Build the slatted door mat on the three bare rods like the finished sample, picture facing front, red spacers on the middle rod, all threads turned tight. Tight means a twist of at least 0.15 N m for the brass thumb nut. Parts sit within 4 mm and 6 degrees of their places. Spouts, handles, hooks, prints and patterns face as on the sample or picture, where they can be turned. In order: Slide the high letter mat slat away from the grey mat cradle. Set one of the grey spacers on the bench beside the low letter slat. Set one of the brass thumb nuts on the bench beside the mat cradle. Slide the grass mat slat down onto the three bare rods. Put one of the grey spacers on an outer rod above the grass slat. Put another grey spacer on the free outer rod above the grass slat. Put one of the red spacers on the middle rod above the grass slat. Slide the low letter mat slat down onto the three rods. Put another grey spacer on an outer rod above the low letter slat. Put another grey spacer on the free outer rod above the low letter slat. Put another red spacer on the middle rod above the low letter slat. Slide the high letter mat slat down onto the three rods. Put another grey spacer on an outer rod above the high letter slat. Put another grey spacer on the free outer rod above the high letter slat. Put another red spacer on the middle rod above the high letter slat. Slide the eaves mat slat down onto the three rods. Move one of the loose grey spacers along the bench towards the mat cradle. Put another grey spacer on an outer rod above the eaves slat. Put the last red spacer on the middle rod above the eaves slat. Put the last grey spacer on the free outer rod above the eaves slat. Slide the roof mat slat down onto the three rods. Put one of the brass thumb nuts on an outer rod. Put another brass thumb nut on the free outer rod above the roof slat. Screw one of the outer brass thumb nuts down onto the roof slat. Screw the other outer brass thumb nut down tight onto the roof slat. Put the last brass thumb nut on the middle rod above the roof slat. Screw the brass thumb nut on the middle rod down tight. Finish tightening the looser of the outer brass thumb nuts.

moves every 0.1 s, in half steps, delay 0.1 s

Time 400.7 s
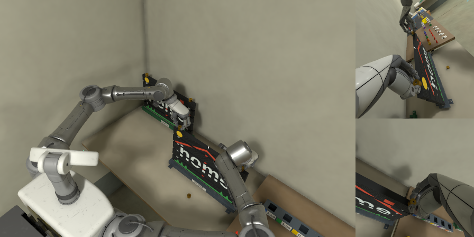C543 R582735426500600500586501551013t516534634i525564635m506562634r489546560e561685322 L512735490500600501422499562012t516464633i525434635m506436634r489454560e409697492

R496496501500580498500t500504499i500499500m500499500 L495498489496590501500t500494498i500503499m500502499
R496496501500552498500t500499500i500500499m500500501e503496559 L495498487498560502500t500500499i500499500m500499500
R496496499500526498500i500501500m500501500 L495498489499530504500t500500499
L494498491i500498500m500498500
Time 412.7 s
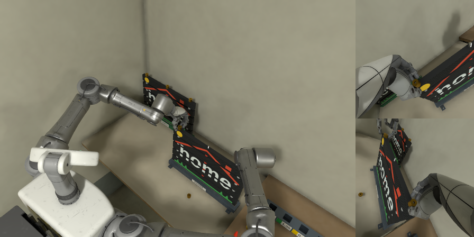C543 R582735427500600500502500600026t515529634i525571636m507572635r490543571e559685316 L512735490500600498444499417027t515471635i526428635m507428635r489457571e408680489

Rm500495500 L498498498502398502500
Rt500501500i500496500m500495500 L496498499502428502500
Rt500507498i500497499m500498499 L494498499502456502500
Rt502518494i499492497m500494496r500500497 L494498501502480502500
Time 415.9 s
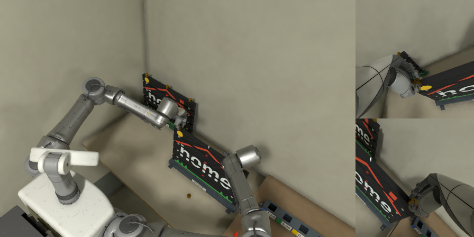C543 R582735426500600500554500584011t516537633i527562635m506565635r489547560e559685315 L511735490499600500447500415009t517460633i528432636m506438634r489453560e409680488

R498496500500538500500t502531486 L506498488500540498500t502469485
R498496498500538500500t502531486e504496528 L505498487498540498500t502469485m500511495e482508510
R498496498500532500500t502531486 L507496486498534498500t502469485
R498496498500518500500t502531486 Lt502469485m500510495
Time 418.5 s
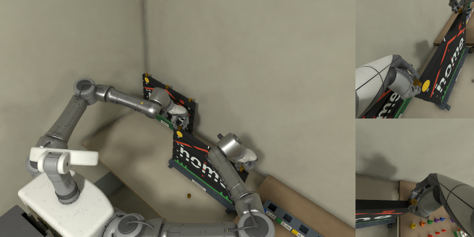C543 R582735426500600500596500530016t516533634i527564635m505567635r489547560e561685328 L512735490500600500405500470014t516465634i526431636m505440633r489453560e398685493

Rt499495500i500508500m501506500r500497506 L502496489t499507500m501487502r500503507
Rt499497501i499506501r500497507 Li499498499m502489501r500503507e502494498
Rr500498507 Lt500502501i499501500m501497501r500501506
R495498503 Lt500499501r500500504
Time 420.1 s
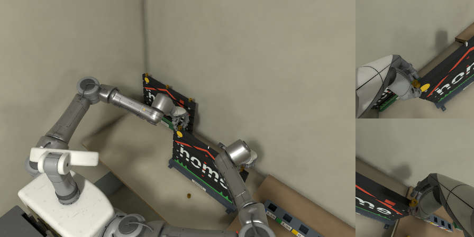C543 R582735426500600499562501578028t515528634i526572635m506573635r489544571e559684316 L512735489500600499438499421028t515471634i525427636m507427635r489456571e409680488

R498494500504436499500 L498500500502436502500
R497494503504464499500 L496498501502464502500
L494498501500484500500
Rt501504500i500496500m500498500 L494496499500496500500t501496500i500505500m500503500
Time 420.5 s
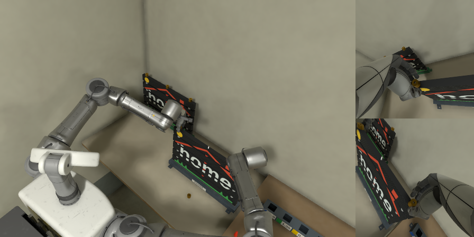C543 R582735427501600501526499597028t515528634i526572635m506573635r489544571e559684315 L512735489500600500474500403028t515471634i525427636m507427635r489456571e416677484

R496498499500500500500t501505500i500495500m500496500 Lt501495500i500506500m500504500
Rt501505500i500495500 L498498498t501495500i500507499m500504500
R498498498t500499500i500496500m500496501 Lt501495500i500502499m500505500
Rt500499500i500497500m500496501 Lt500498499i500504499m500501500
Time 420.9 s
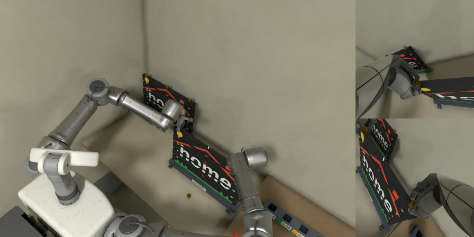C543 R582735427500600501526499597021t515531635i526567636m506569635r489544571e559684314 L512735489500600500475500403019t516466634i526432636m507431635r489456571e417677484

Rt500501500i500499500m500499500 Lt501488496i499508498m500505498r500500498
Rt501511497i499496498m500498498r500500499 Lt502479492i498513496m500509495r500500497
Rt502522494i498491497m500494496r500500497 Lt502480493m500510496r500500497
Rt503530488i498487495m500489494 Lt501484494r500500497
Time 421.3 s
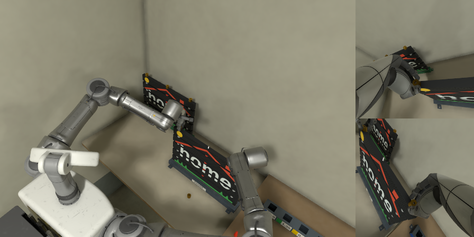C543 R582735427500600500526499597016t516532634i525563634m506566634r489544570e559684314 L512735489500600500474500403013t517462633i526434635m507432635r489456569e417678484

Rt504533486i498487495m500488494r500500497 Lt501482494i498513496m499511496r500500497
Rt503531487m499489495r500500497 Lt501480492i497514495m499512495r500500497
Rt503529488i498488495r500500497 Lt502478491i497515494m499513494r500500497
Rt502527489i498489495m499491496r500501497 Lt501479492i497514495m500512495r500499497
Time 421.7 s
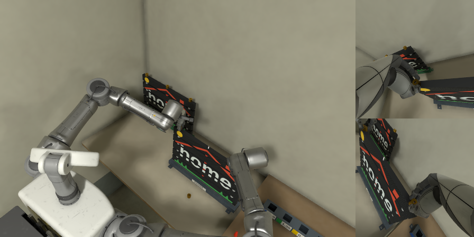C543 R582735426500600500526500597012t516535634i525562634m506565633r489544566e559684314 L512735489500600500475500403012t517462633i526434636m506432635r489456566e417678484

Rt502524491i498491496m500492497r500501497 Lt501481492i498514495m500511495r500499497
Rt502521492i498492497m500494498r500501497 Lt501481493r500499497
R496496501500508500500t503530487i497488495m500490495r500501497 L495496497500508500500t502473488i497518493m499515493r500499498
R498496500500524500500t503532486i497486495m500488495 L497496497500524500500t503471487i497519493m499516493r500499498
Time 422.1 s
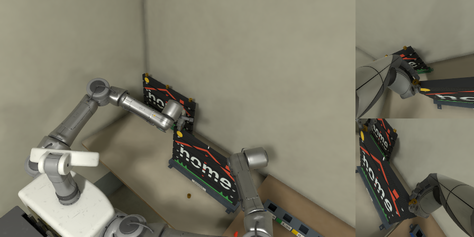C543 R582735426500600500526500596012t516535634i525562634m506565634r489545562e559684314 L512735489500600500474500403012t517462633i526434635m507432635r489455562e416678484

R498496500500536500500t504534485i497484494m500486494r500501498 L497496497500536500500t502470487r500498499
R498496500500540500500t503534485r500501499 L495496497500542500500t502471487r500499499
R498496498500540500500t503534485 L496496499500542500500t502470486m501518492
R500498498500542498500t503534485 L496498499500542500500t502471486i495517493
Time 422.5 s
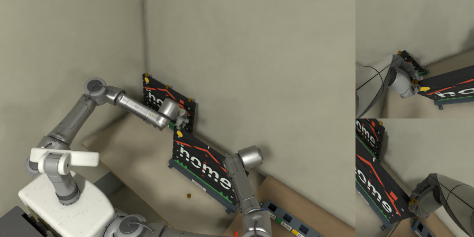C543 R582735426500600500552500586012t516536634i525561635m507565634r489546560e559685315 L512735489499600500448500415010t517461633i527437635m505433635r489453560e410679488

R500498498500534498500t503534485m499485493 L498498498500532498500t502470486e478506511
Rt503534485 L498498498498516498500t502471486
Rt503534485 Lt502470486
R500498498500502500500t503534485 L497498497500502500500t502470486i496518493
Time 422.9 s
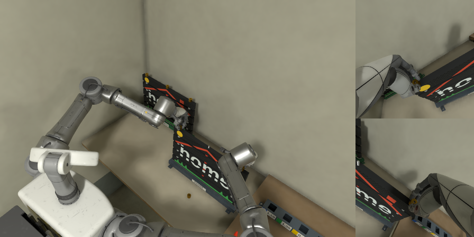C543 R582735427501600500563499577012t516536634i525561635m507565634r489546560e559685316 L512735489500600500437500423010t517461633i526436635m506432635r489453560e407680489

Rt503534485 Lt502470486
Rt503534485 Lt502471486m499519491
R499498496500510500500t503534485 L498498498498510500500t502471487
R499498496500526500500t503534485 L498498498498526500500t502471487
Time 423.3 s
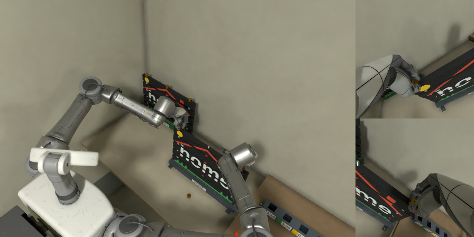C543 R582735427500600500564499577012t516536634i525561635m507565634r489546560e560685316 L512735489500600501436500423010t517460633i527437635m506432635r489453560e407680489

R502498498498538500500t503534485e505494530 L496498499500536500500t502471486
R502498498498542500500t503533485i497484493 L496498499500540498500t502470486
R501498496500542500500t503534485 L498498498500542500500t502471486i496518492
R501498494500542500500t503534485 L497498497500542500500t501471487i496519492
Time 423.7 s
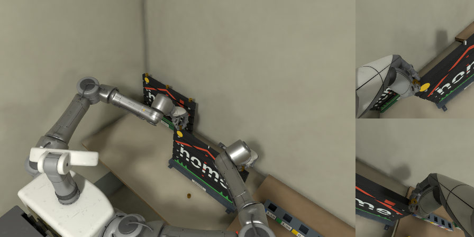C543 R582735426500600500583500555011t516536634i526561635m507565634r489546560e560684321 L512735489500600500417500445009t517461633i526436635m505434635r489453560e402682492

R501498496500532500500t503533485 L499498496500532500500t501471487
R501498496500518498500t503533485 L499496496498516500500t501470487
Rt503533485 Lt501470486m501516492
R501498496498502500500t503534485 Lt501471487
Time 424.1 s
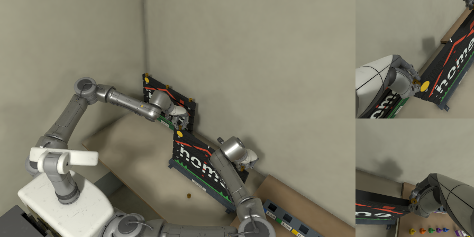C543 R582735426501600500590499543011t516536634i527561635m507564634r489546560e561684324 L512735490500600500410500457009t517461633i527437635m504434635r489453560e400683493

Rt503533485 Lt501471487
Rt503533485 Lt501471487
Rt501518494i497492497m499493497 Lt500484494i497510496m501508496
R500498498t500501500i500500501m500499500 L501498494t500499500i500501500m500501500
Rt500499500i500501500m500501500 L503498493t500501500i500499500m500499500
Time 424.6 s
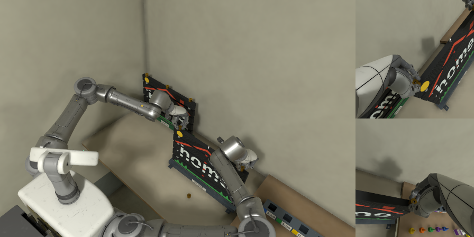C543 R582735426500600500590500543012t516535634i527561635m506564634r489546560e561684324 L512735490500600500410500457010t517461633i527436635m504434635r489453560e400683493

hold
Rt500501499i500501499m500501499 Lt500500499i500499500m500499500
R498498498t500500499i500501500m500502500 Li500498500
Rt500497499i500505500m500505500 Lt500503499i500495500m500496499r500500501
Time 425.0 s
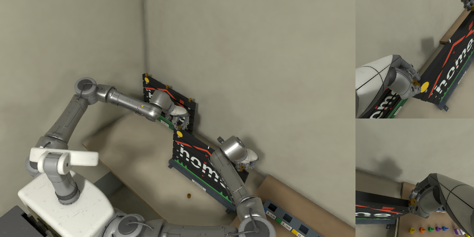C543 R582735426500600500591500542016t516532634i527563635m507566634r489546560e561684324 L512735489500600500410499457015t516465634i527435635m504432635r489453560e400683492

Rt499495500i500510500m500507501r500498505 Lt499506500i499492500m501492499r500502505
Ri499510500m500505501r500499506 Lt499507501m502492500r500503507
Rt500498501i499505501r500500507 Lt499504501m502497501r500503507
Rr500499506 Li499499500m502501501r500501506
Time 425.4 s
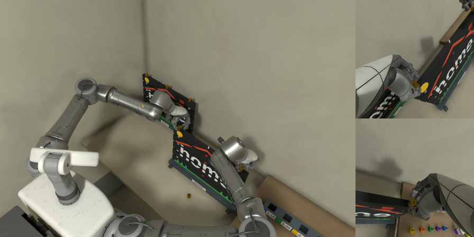C543 R583735426500600500591500542029t515528634i527573635m507572635r489545565e561684324 L513735489499600500410499457029t515471634i526428635m505424635r489456566e400683492

Rt500501500i499499500 L494500501m501503500r500500504
Rr500498503
Lr500500501
Rr500500501 Lm500501500
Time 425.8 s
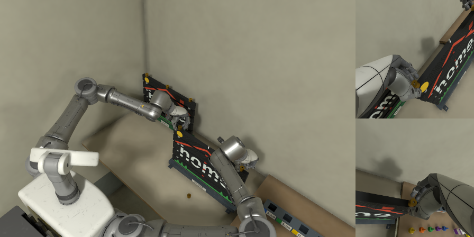C543 R582735426500600500591500542028t515529634i525573635m507572635r489543571e561684324 L512735489499600500410499457028t515471634i526427635m507427635r489457571e400683493

hold
R498496498
R496486499 L498498500500488498500
R495474497 L498498502500472500500
R491466490500496500500 L498498502500446500500e533484484
R487466478500490500500t500498500i500503500m500503500 L497498503502424500500
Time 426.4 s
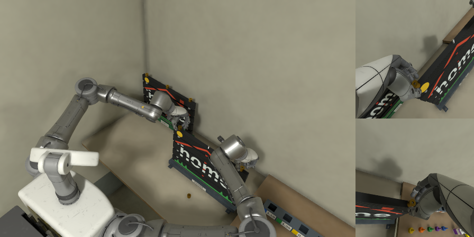C543 R582731425500600500590500543028t515529634i525573635m507572635r489543571e560683323 L512735490500600499420499440028t515471634i526427635m507427635r489457571e403682491

R473478461500482500500t500497500 L497496503502412500500
R456494453500474500500 L497496503502414500500
R436508470500468500500 L497496503502434502500e556488469
R421514496500464500500 L495498503502458502500
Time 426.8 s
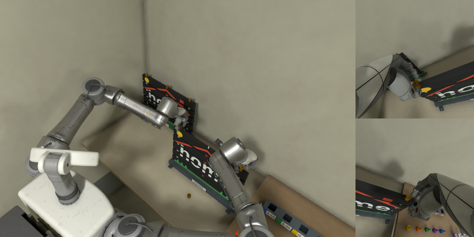C543 R576729418501600500583500555033t515526634i525575635m507575635r489543571e558682313 L513735490501600499461500408028t515471634i526427635m507427635r489457571e414679485

R411518524500462500500 L493500504500478500500
R409526541500460502500
R417548542498460502500e512510534
R431570532500460502500
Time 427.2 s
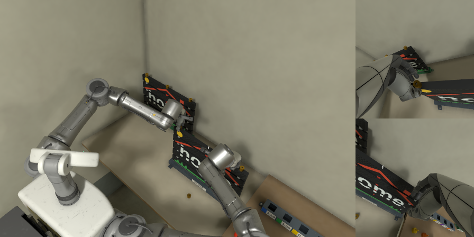C543 R558734424501600500565499576034t514526634i525576635m507575635r489543571e559683316 L512735491500600500475500403028t515471634i526427635m507427635r489457571e416678484

R442586524500460502500
R449596520500462502500
R451604519500462502500
R451604519502462500500
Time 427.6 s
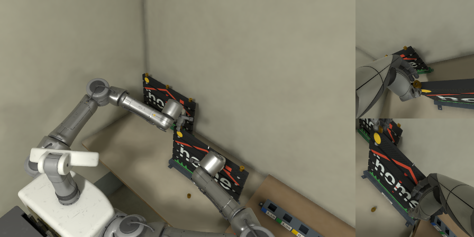C543 R547753429500600499541500591034t514526634i525576635m507575635r489543571e562691321 L512735490500600500474500403028t515471634i526427635m507427635r489457571e416678484

R451604519502462500500e514556536
R451604519500460502500e514556536
R453604519500460502500e511562540
R453604519500462500500e511564540 L498498498
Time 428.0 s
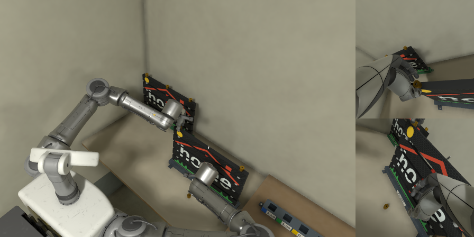C543 R537774433500600499514500599034t514526634i525576635m507575635r489543571e565703328 L512735491500600500474500403028t515471634i526427635m507427635r489457571e416678484

R455600519502464500500e506564546 Le508506498
R458590516502466500500
R468566511500474500500
R477544507500484502500
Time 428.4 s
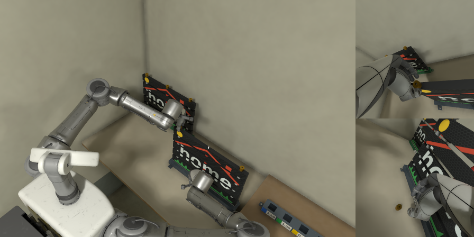C543 R528796437501600500487500599034t514526634i525576635m507575635r489543571e565714336 L512735491500600500474500403028t515471634i526427635m507427635r489457571e416678484

R488520503
R496506499502498500500
hold
R498498500500500500500
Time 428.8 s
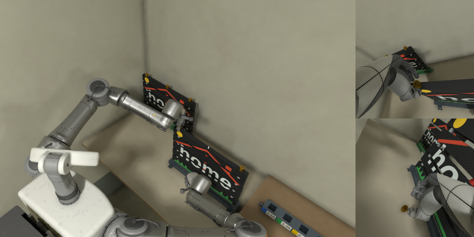C543 R527799437500600500483500599034t514526634i525576635m507575635r489543571e565716337 L512735491500600500474500403028t515471634i526427635m507427635r489457571e416678484

hold
hold
hold
hold
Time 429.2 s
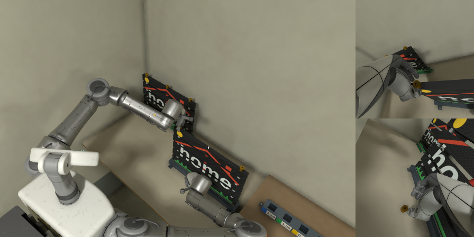C543 R527799437500600500483500599034t514526634i525576635m507575635r489543571e565716337 L512735491500600500474500403028t515471634i526427635m507427635r489457571e416678484

R497496497 L498498498
R499496496 L497498497
hold
L498498498
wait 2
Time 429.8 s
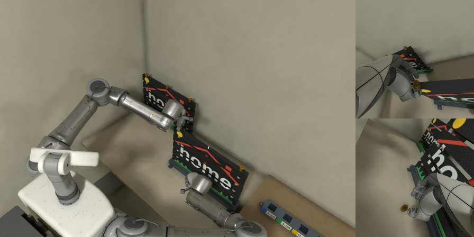C543 R527798437500600500483500599034t514526634i525576635m507575635r489543571e565716337 L512735490500600500474500403028t515471634i526427635m507427635r489457571e417678484

L496498499
Lt500499500i500502500m500502500
Lt501496500i500505500m500505500
L496498499i500505500m500505500
Lt501496500i500505500m500505500
Lt501497500i500504500m500504500
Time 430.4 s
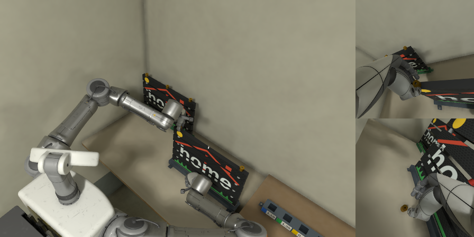C543 R527798437500600500483500599034t514526634i525576635m507575635r489543571e565716337 L512735490500600500474500403018t516467634i526433636m507433635r489457571e417678484

Lt501497500
Lt500496499i500503499m500502499
Lt501485495i499508497m500507496r500500498
Lt502475490i498512495m499512494r500500497
Lt502477491i498511496m499510495r500500497
Lt502478492i498511496m499510496r500500497
Lt502478492i497512496m500510496r500500497
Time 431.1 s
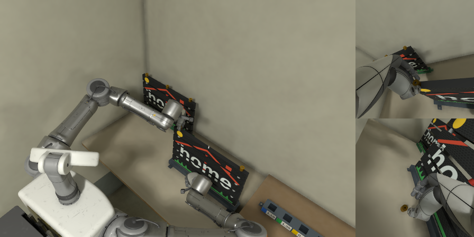C543 R527798437500600500483500599034t514526634i525576635m507575635r489543571e565716337 L512735490500600500474500403011t516464633i526436635m506436634r489457568e417678484

Lt501479492i497511496r500500497
Lt501480493m500509496r500499497
Lt501483494i498510497m500507497r500499497
L496496499500502500500t501480493i498511496m500509496r500499497
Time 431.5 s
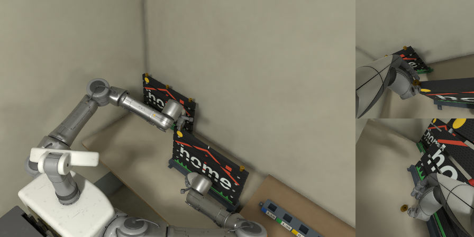C543 R527798437500600500483500599034t514526634i525576635m507575635r489543571e565716337 L512735490500600500474500403012t516464633i525436635m506437634r489456564e417678484

L496496499500516500500t503469487i497516494m499514494r500499498
L498498500500530500500t503468486i497517493m499515493r500499498
L498498500500538500500t503467485i497519492m499516492r500499499
L498498498500540500500t503467485r500499499e473506514
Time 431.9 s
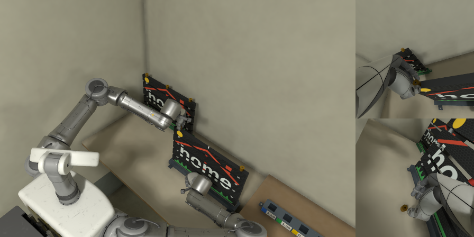C543 R527798437500600500483500599034t514526634i525576635m507575635r489543571e565716337 L512735490500600500461500408011t516463633i525436635m505437635r489455561e413679486

L498498498500542500500t503468486i497519493
L498496498500538500500t502468486
L498496498498526498500t502469486
Lt502469486i496519492
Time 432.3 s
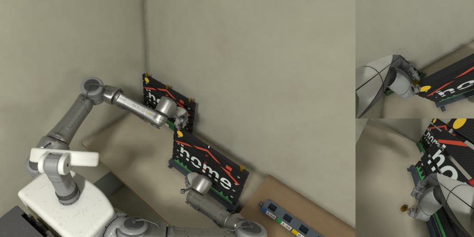C543 R527798437500600500483500599034t514526634i525576635m507575635r489543571e565716336 L513735490499600501438500421009t517462633i526436636m503437635r489454560e408680489

Lt502469486i496520492m502516492
Lt501469486
L497498497500504500500t501469486
L497498497500518500500t501469486i497520491
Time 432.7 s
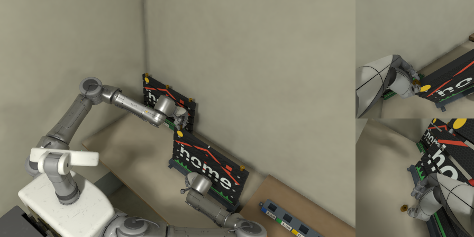C543 R527798437500600500483500599034t514526634i525576635m507575635r489543571e565716336 L512735490500600500436500423010t517462633i525435636m504437635r489454560e407680489

L497498497500532500500t501469486
L499498496498540500500t501469486
L499498496498542500500t500469486
L501498496498542498500t500469486e482512510
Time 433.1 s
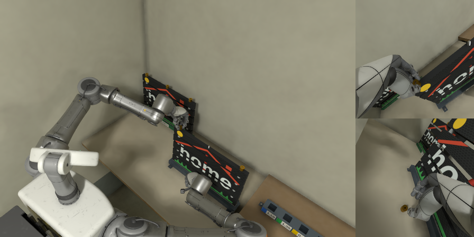C543 R527798437500600500483500599034t514526634i525576635m507575635r489543571e565716336 L512735490499600500422500438009t516462633i527436635m504437635r489454560e403682491

L501498496500540498500t500469486
L501498496500526498500t500469486
Lt500468486
L501498494498504500500t500468485
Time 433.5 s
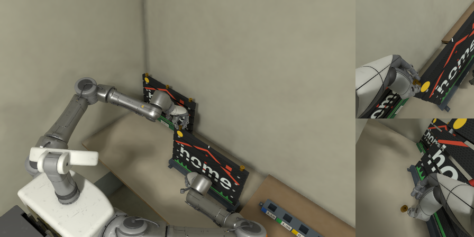C543 R527798437500600500483500599034t514526634i525576635m507575635r489543571e565716336 L512735490500600501410500456009t516463633i527437635m504437635r489454560e400683493

Lt500468485
Lt500468485
Lt499476490i496514495m501512494
Lt499491497i499505498m501504498
L499498496t500501500i501500500m500499500
Li501500500
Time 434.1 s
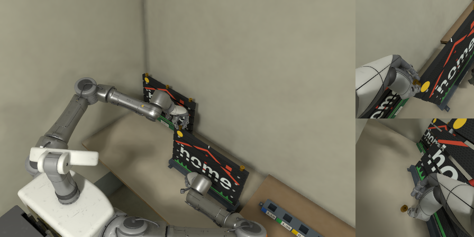C543 R527798437500600500483500599034t514526634i525576635m507575635r489543571e565716336 L512735490500600500410500457011t516464634i526436635m504437635r489454560e400683493

Li500499500m500499500
Lt500499500i500499500m500499500
Lt500501500i500497500m500497500
Lt499505500i500493500m501492500r500501503
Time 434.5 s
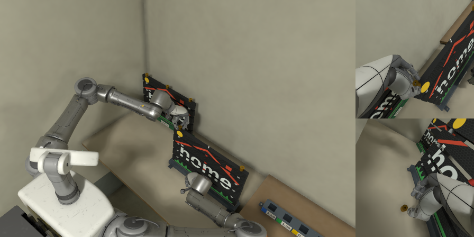C543 R527798437500600500483500599034t514526634i525576635m507575635r489543571e565716336 L513735490500600500409500458017t516467634i527434635m504434635r489454560e400683493

Lt499506500i499493500m501491500r500502506
Lt499506500m502494500r500503507
Lt500502500m502499500r500501506
Lt500499500r500500505
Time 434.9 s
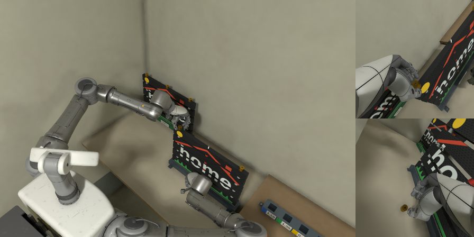C543 R527798437500600500483500599034t514526634i525576635m507575635r489543571e565716336 L513735490500600500409500458030t515473634i526428635m506427635r489457568e400683493

Lr500500503
Lr500500502
hold
hold
L496498499500486500500
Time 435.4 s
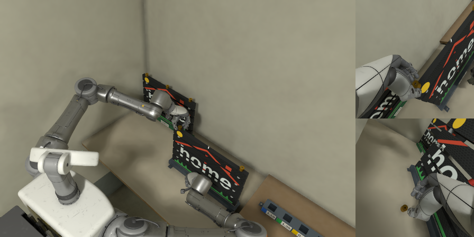C543 R527798437500600500483500599034t514526634i525576635m507575635r489543571e565716336 L513735490500600500410500457027t515471634i526428635m507427635r489456571e400683493

L496498501500470500500
L496498501500446500500
L496498501500426500500e546480477
L496496501502414500500
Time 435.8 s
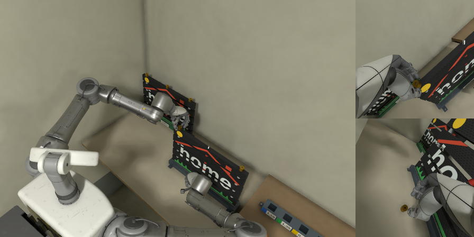C543 R527798437500600500483500599034t514526634i525576635m507575635r489543571e565716336 L512735490500600499436499423027t515471634i526428635m507427635r489456571e405681490

L496496501502414502500
L496498499502432502500
L496498499502456500500
L494498501500478500500
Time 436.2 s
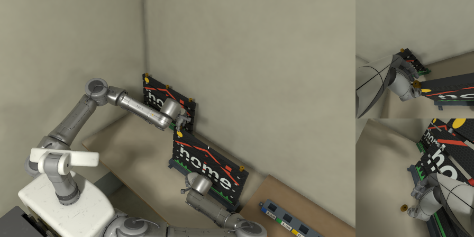C543 R528798437500600500483500599034t514526634i525576635m507575635r489543571e565716337 L512735490500600500472500404027t515471634i526428635m507427635r489456571e416679485

hold
hold
hold
hold
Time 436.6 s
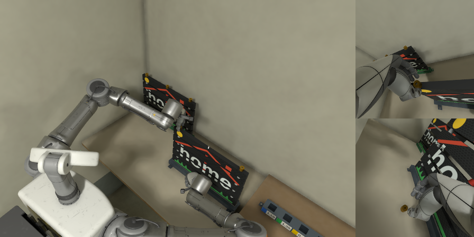C543 R527798437500600500483500599034t514526634i525576635m507575635r489543571e565716337 L512735491500600500475500403027t515471634i526428635m507427635r489456571e417679484

R498500498 L497498497
L495498497t500499500i499501500m500501500
L495498497t501496500i499504500m500504500
Lm500504500
